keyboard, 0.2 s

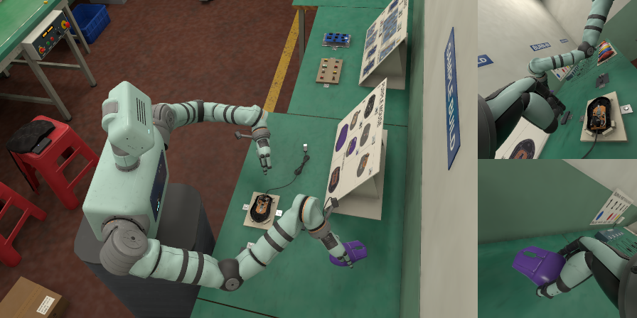R 167 1137 538, 36 93 12, 32 0 -95, 46, tips 13 -1 104, 13 78 107, 5 38 54. L -51 1120 856, 4 83 -55, -25 54 80, 0, tips 18 -37 68, 15 -40 104, 5 -36 62. Base. Camera 1238, -10 77 63, 99 13 0

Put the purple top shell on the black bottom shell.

R> a34 w30 q8 x15
